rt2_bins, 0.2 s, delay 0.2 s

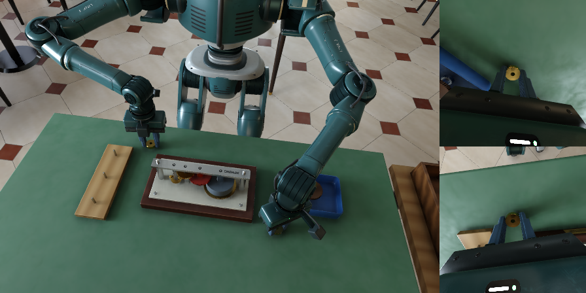R 365 -181 868, -1 1 -100, -11 99 1, 29. L 589 213 867, 0 -1 -100, 53 -85 0, 27. Base. Camera 924 87 1586, -62 -6 -78, -13 99 3

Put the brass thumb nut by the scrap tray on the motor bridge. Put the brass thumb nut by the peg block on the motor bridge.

0 132 130 161 127 128 132 255 125 125 164 128 128 138 254 128 128 128
